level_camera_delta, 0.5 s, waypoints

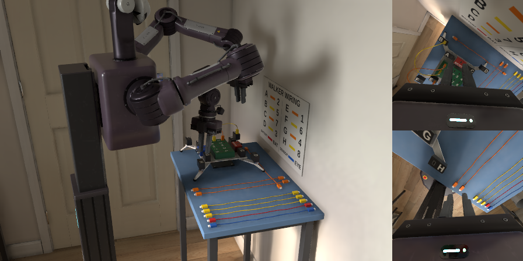R 21 626 1311, -10 98 -15, 84 0 -54, 19. L 188 517 1585, 11 99 10, 68 0 -73, 19. Base. Camera 789, -1 38 92, 100 2 0

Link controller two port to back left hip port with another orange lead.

R496533479477529518500 L498504475508530489500 B500500500
